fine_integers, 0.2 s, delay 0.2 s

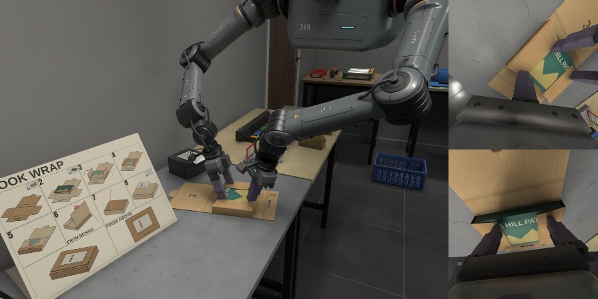R 327 -203 843, -15 28 -95, -88 -48 0, 94. L 336 -82 860, 6 -31 -95, -42 -87 25, 0. Base. Camera 1036 458 1392, -67 -63 -38, -68 74 -2
32687,-20320,84330,-25360,15113,4141,9374,33649,-8213,85988,27779,-6059,1863,0,0,0,0

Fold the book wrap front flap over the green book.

32538,-20303,83448,-25352,15115,4098,9400,31671,-5414,85731,29627,692,-291,33,-4,-3,2
